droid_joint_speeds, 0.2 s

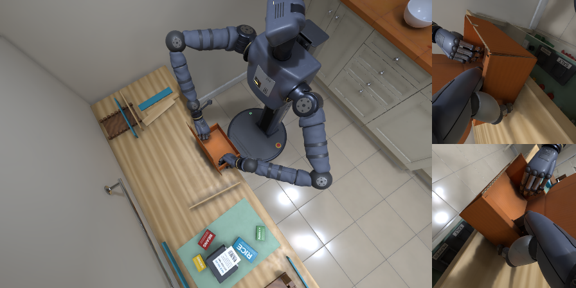R joints 106 24 -147 108 -6 0 77, 460 -66 822, 21 0 -98, -1 100 0, 4, tips 16 42 122, 20 61 124, 4 61 125, -12 60 121, -27 61 109. L joints 42 61 -70 115 69 -35 -64, 469 167 820, 56 -3 -83, 15 99 7, 3, tips 16 -36 124, 20 -55 124, 4 -54 124, -12 -52 122, -27 -52 109. Torso joints 689. Base. Camera 611 376 1995, -14 -28 -95, -82 58 -5

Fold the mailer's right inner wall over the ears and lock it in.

[0.00, 0.00, 0.00, 0.01, 0.00, 0.00, 0.00, 1.00, -0.012, -0.039, 0.023, 0.004, 0.018, 0.007, -0.002, 0.012, 0.007, 0.001, 0.000, 0.003, -0.002, -0.012, 0.000, 0.00, 0.00, 0.00, 0.00, 0.00, 0.00, 0.00, 1.00, 0.000, 0.000, 0.000, 0.000, 0.000, 0.000, 0.000, 0.000, 0.000, 0.000, 0.000, 0.000, 0.000, 0.000, 0.000, 0.000, 0.000, 0.000, 0.00]
